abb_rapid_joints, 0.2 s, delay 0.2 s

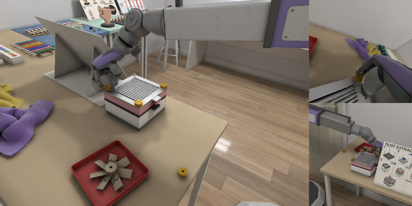R joints -2 80 213 27 -53 -48, 808 113 878, -1 0 -100, 77 64 -1, 17, tips 14 31 122, 24 62 122, 6 63 123, -8 30 73, -17 31 64. Torso joints 695. Base. Camera 392 517 1216, 40 -71 -58, -85 -52 5
MoveAbsJ [-2.5,80.4,213.1,27.2,-53.2,-48.4], vmax, fine, tool0;
g_MoveTo 17.1;
Set_thumb [14.4,30.6,121.6];
Set_index [24.2,62.4,122.5];
Set_middle [6.3,63.1,123.2];
Set_ring [-8.2,29.9,73.2];
Set_little [-16.7,31.1,64.2];
Set_torso [694.6];
Set_base [0.0,0.0,0.0];

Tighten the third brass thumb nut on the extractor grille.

MoveAbsJ [-9.9,80.0,186.3,-14.4,-45.5,24.1], vmax, fine, tool0;
g_MoveTo 2.1;
Set_thumb [17.4,49.4,114.6];
Set_index [22.1,52.6,120.0];
Set_middle [5.4,51.7,118.5];
Set_ring [-8.1,28.2,67.0];
Set_little [-16.0,30.0,59.3];
